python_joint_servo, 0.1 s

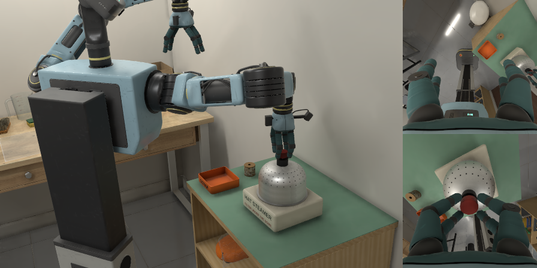R joints 57 116 -70 126 -85 75 -16, 290 -463 224, 0 0 -100, -88 -47 0, 26, tips 19 -21 131, 19 21 131, -19 21 131, -19 -20 130. L joints 137 -9 -120 49 -33 98 -41, 473 -46 495, 0 0 -100, 0 -100 0, 112, tips 19 66 131, 19 -66 131, -19 -66 131, -19 66 131. Torso joints 827. Base. Camera -893 -774 813, 82 41 -39, 42 -91 -6
right.servo_j([1.000, 2.017, -1.214, 2.199, -1.477, 1.302, -0.271])
right.gripper.move(0.026)
right.move_thumb(0.019, -0.021, 0.131)
right.move_index(0.019, 0.021, 0.131)
right.move_middle(-0.019, 0.021, 0.131)
right.move_ring(-0.019, -0.020, 0.130)
left.servo_j([2.386, -0.153, -2.095, 0.854, -0.574, 1.713, -0.718])
left.gripper.move(0.112)
left.move_thumb(0.019, 0.066, 0.131)
left.move_index(0.019, -0.066, 0.131)
left.move_middle(-0.019, -0.066, 0.131)
left.move_ring(-0.019, 0.066, 0.131)
torso.move(0.827)
base.move(0.000, 0.000, 0.000)

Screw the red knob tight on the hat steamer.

right.servo_j([1.019, 2.015, -1.223, 2.202, -1.481, 1.313, -0.879])
left.servo_j([2.386, -0.155, -2.095, 0.848, -0.573, 1.717, -0.719])
torso.move(0.826)
